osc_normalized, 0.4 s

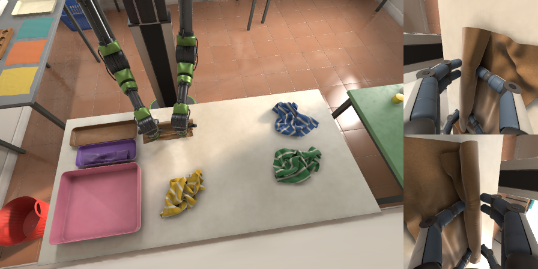R 437 -50 25, -69 0 -72, -72 -1 69, 27, tips 0 -19 144, 12 25 147, -12 25 147. L 438 109 25, -69 0 -73, 73 0 -69, 25, tips 0 18 144, 12 -24 147, -12 -25 147. Base. Camera 1034 165 1057, -44 5 -90, 13 99 -1

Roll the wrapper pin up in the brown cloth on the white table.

[-0.006, -0.003, 0.002, 0.000, 0.000, 0.000, 0.55, 0.000, -0.021, 0.002, 0.000, -0.013, -0.006, 0.000, -0.014, -0.003, -0.004, 0.000, 0.002, 0.000, 0.000, 0.000, 0.54, 0.000, 0.022, 0.005, 0.000, 0.007, -0.002, 0.000, 0.012, -0.006, 0.000, 0.000, 0.000]
